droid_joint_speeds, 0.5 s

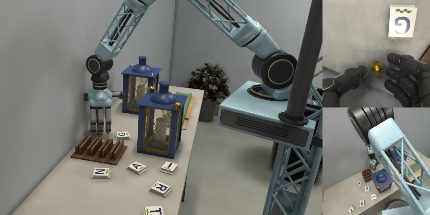R joints -31 47 -13 103 17 33 -125, 678 247 37, 0 0 -100, -68 73 0, 35, tips 0 -29 176, 30 28 178, 0 29 178, -30 28 178. Torso joints 580. Camera -131 1209 651, 44 -81 -38, -87 -50 7

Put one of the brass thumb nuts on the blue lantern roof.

[0.01, 0.04, 0.02, -0.01, 0.00, -0.03, 0.00, 0.78, 0.000, -0.004, 0.000, 0.000, -0.002, 0.000, 0.000, -0.003, 0.000, 0.000, -0.001, 0.000, 0.000]
